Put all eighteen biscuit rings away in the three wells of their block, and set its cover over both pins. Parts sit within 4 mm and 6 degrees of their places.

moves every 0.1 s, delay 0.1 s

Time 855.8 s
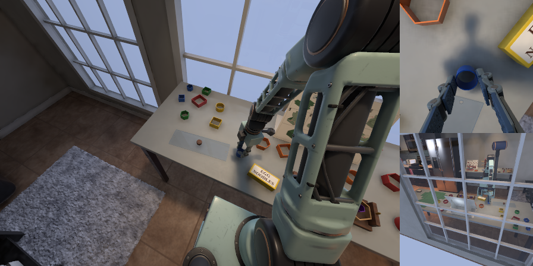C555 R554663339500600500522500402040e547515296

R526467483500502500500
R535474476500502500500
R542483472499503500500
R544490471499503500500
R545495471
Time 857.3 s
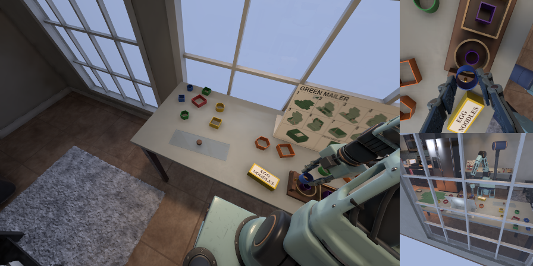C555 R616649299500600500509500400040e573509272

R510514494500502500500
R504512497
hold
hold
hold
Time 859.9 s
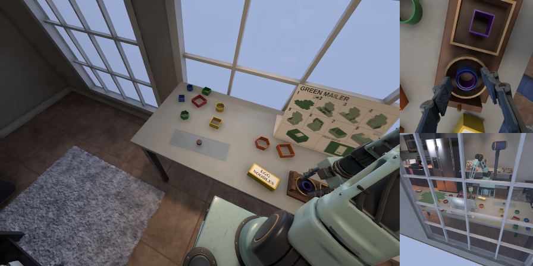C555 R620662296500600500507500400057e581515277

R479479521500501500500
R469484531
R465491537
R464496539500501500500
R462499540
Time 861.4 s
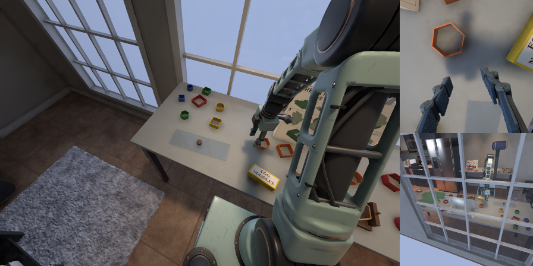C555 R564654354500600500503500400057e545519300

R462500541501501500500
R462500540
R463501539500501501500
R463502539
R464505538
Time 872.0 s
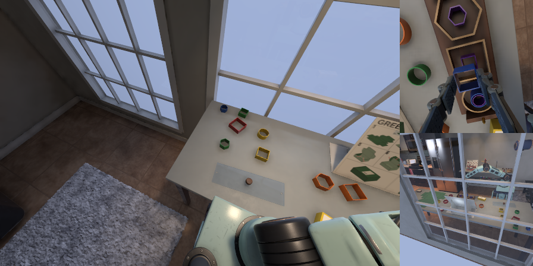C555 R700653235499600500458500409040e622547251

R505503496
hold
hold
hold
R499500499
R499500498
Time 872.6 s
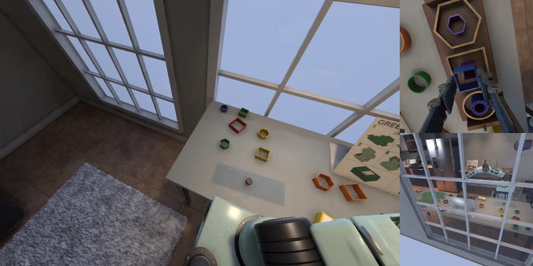C555 R702654234500600500457500410040e623548250

R500501497
R500501498
R499502498
R499503497
R500504498500501500500
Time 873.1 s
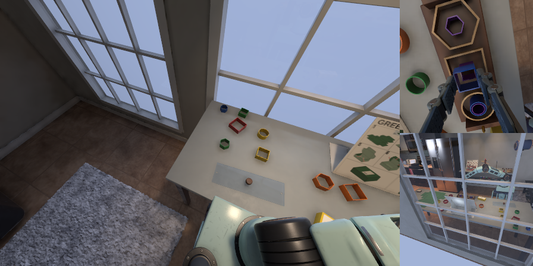C555 R701654232500600500457500410040e623549249

R500506499
R500509500
R500513500
R500514500
R500513500
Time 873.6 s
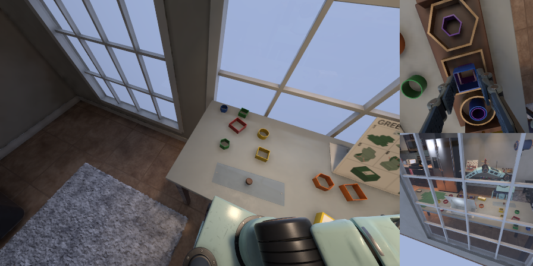C555 R701659232500600500457500410040e624552249

R499510500
R500508500
hold
hold
hold
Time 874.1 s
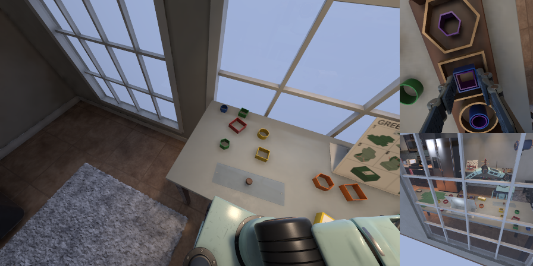C555 R701663232500600500457500410040e625553249

R500500500500500500525
hold
hold
hold
hold
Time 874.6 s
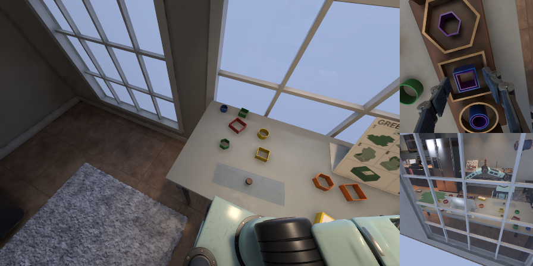C555 R701663232500600500457500410065e625553249

hold
R500495500500498500500
R500485500500495500500
R495482507500493499500
R486488519499492499500
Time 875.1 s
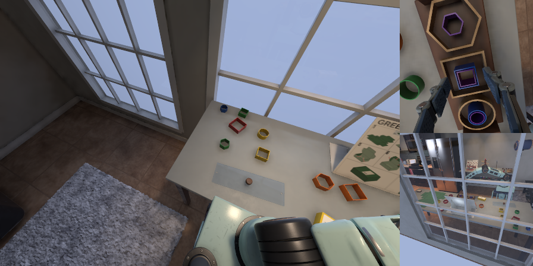C555 R700658234501600500464500407065e623549250

R478495531499491499500
R473498538500490499500
R470499541500490500500
R467500544500490500500
R468500544500491500500
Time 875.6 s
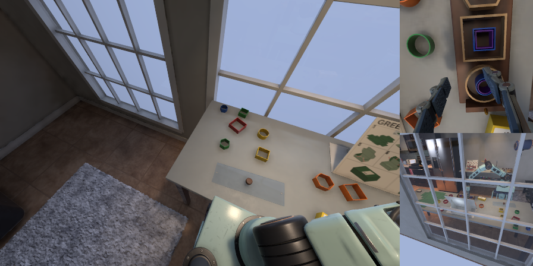C555 R686657253502600500480500402065e613536260

R467500544500490500500
R468500544499490500500
R468500543500491500500
R468500544500491500500
R468499543500490500500
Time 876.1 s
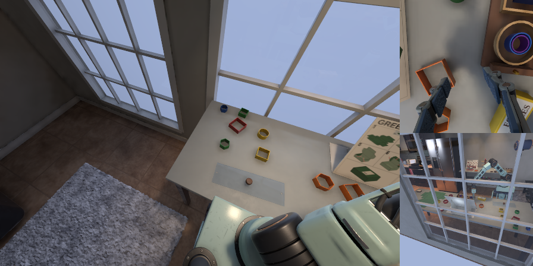C555 R668657277504600500497500400065e602527271

R467500544500490500500
R468500543500491499500
R468500544500491499500
R468500544500490500500
R468500544501490500500
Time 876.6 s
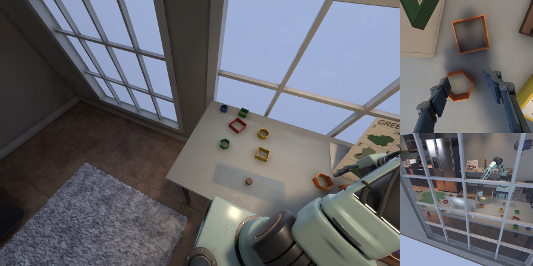C555 R650657301505600500516499401065e591522280

R468500543501491500500
R468500543500490500500
R468500545500490499500
R469500544501491499500
R468500543501491500500
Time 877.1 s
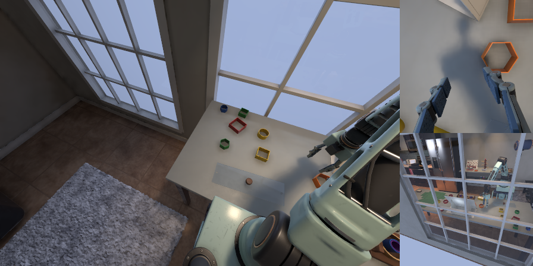C555 R633657325507600502533500406065e581521290

R468500543500490500500
R468500544500490500500
R468500544501490500500
R468500545501490499500
R468500544501491499500
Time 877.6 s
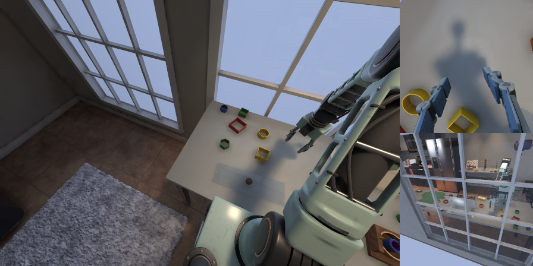C555 R615657349507600504551500414065e571524299

R468500543501491500500
R469500543501490500500
R469500544501490499500
R467501545501490499500
R468500544501490500500
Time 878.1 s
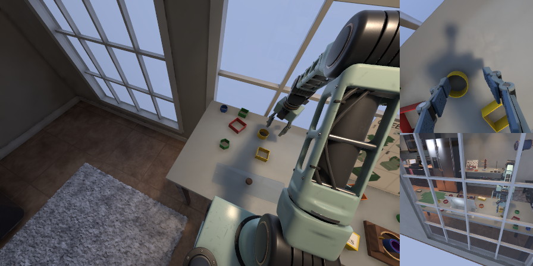C555 R597657373507600506565499424065e563530309

R469500544501490500500
R469500543501491500500
R467501543501491500500
R468501544502490499500
R470503542502490499500
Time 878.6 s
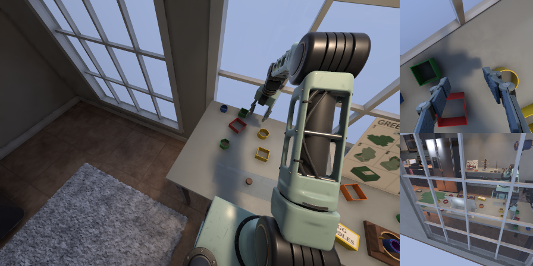C555 R580657396507599508578500437065e556541319

R472505538501490500500
R479507530501492500500
R486509521502493500500
R492508511501495500500
hold
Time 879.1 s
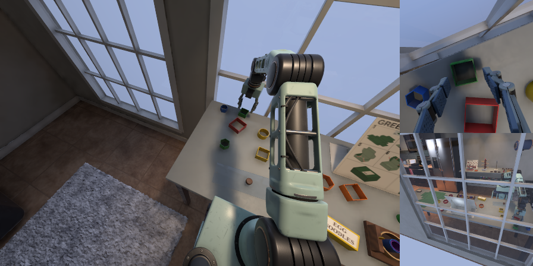C555 R569661411506599510586500449065e553553326

hold
R501499500501500500500
hold
R500500500
R500502501500501500500
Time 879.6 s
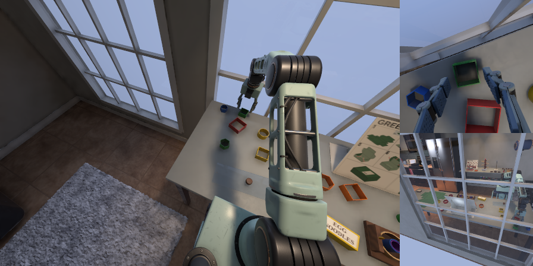C555 R569661411506599510586500450065e553553326

R501507502500503500500
R502511502500504500500
R502512502500503500500
R501511501500502500500
R501508500
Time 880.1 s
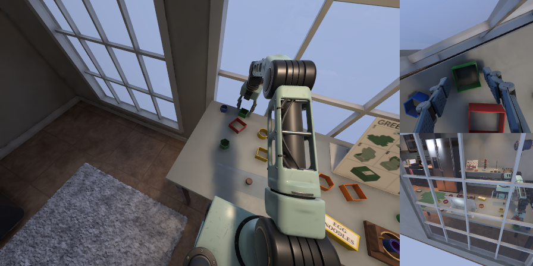C555 R570666412507599510584500445065e553557328

R500504500
R500502500
R500501500
hold
hold
R500500500500500500473
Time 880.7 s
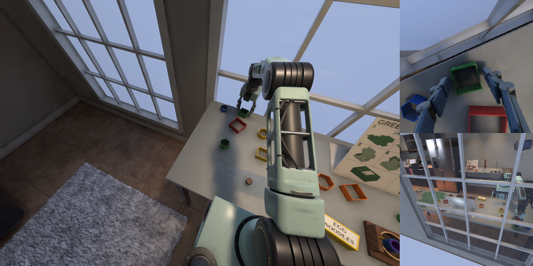C555 R570667412507599510584500445065e553558328

hold
hold
hold
hold
hold
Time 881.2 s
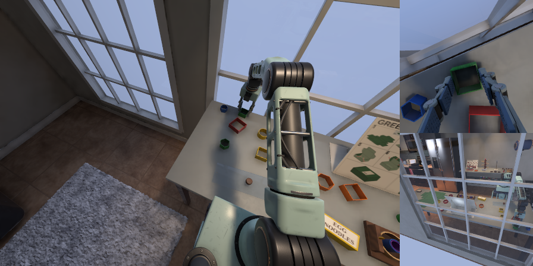C555 R570667412507599510584500445049e553558328

R500494500
R500484500500499500500
R505475493
R513470482
R521473471500499500500
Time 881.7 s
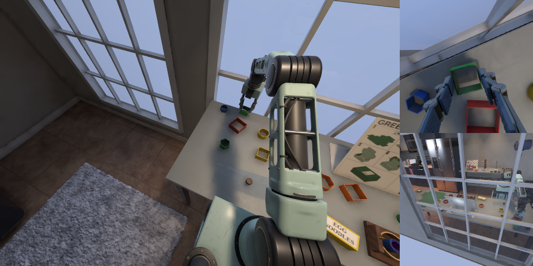C555 R572658408507599510584500446049e554549324

R527481463
R530490458499499500500
R531495456499499500500
R532497455
R532499455499499500500
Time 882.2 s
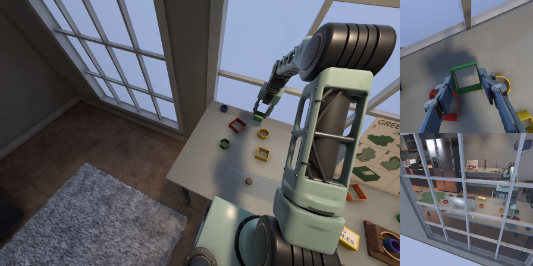C555 R589652386506599511585500447049e562531311

R531500456
R531500457
R531500456500499500500
R531500456
R531500456
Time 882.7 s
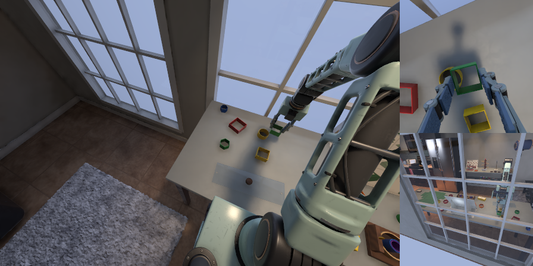C555 R606652362506599511586501449049e571523298

R532500457499499500500
R532500457
R532499455
R531499456500499500500
R532500456
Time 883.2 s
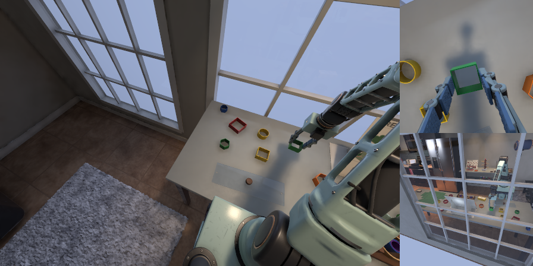C555 R623652338506599511587500450049e580518285

R532501456499499500500
R531500457
R531500456
R531500456500499500500
R532500456
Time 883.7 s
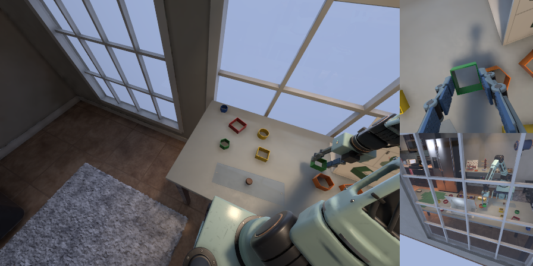C555 R641652314505599511588500452049e589517272

R532500456
R532500456500499499500
R532500457
R532500457
R532500456499499500500
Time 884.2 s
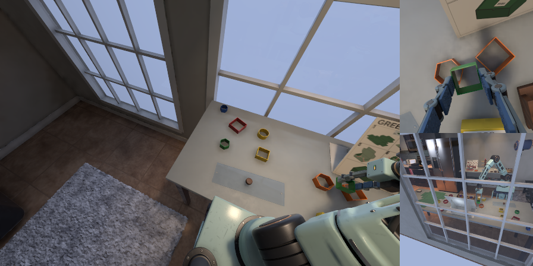C555 R659652290506599511588500453049e598520259

R532500456
R532500456
R532500455500499499500
R531500456
R531500457
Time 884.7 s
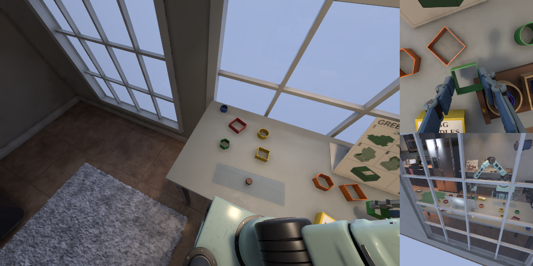C555 R676652266505599511589500455049e606525247

R532500457
R532500456500499500500
R531500456
R531501458500499499500
R527502463
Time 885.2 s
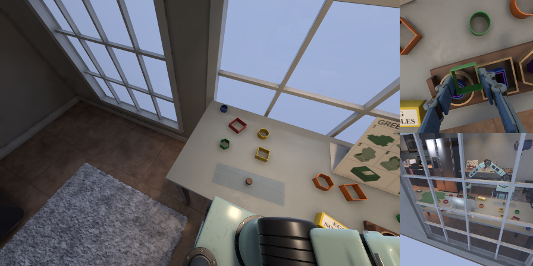C555 R693652242505599511590501456049e615536235

R522503469
R516504478500499499500
R510504488
R504502496
hold
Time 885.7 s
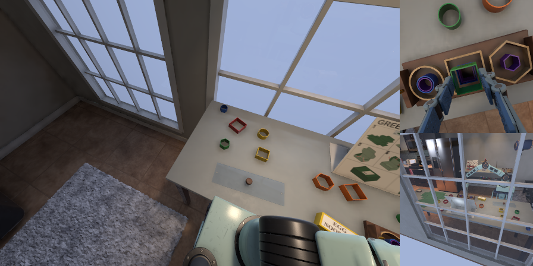C555 R701654232505599511590500457049e619544230

R500500500
hold
R500501501
R499503502
R499507502
